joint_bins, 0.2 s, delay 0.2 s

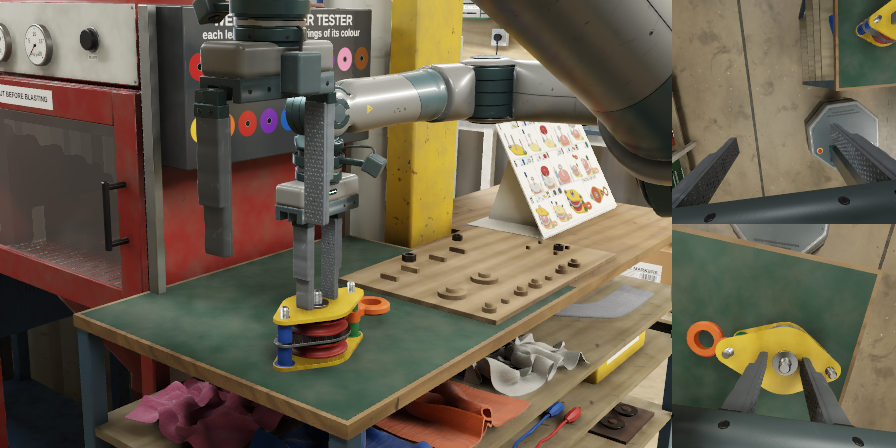R joints 89 3 -92 83 -90 88 81, 592 100 88, 0 0 -100, 1 100 0, 46. L joints -10 116 23 125 118 -85 42, 408 418 282, 0 0 -100, 0 -100 0, 128. Torso joints 732. Base. Camera -68 985 474, 56 -79 -25, -81 -58 2

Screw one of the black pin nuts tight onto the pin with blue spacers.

133 136 132 135 132 132 115 91 128 128 128 128 128 128 128 255 128 128 128 128
